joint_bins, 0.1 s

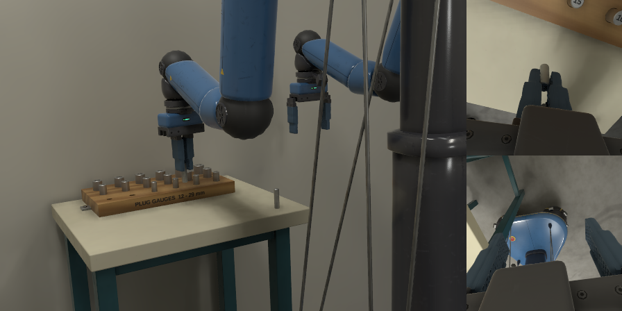R joints -4 17 96 0 -113 4, 526 -182 140, 0 0 -100, 0 -100 0, 94. L joints 1 2 108 0 -111 8, 442 222 104, 0 0 -100, 16 -99 0, 12. Torso joints 807. Base. Camera -715 649 358, 89 -42 -19, -44 -90 -5

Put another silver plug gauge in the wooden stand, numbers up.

128 128 128 128 128 128 255 137 137 116 128 131 110 0 128 128 128 128
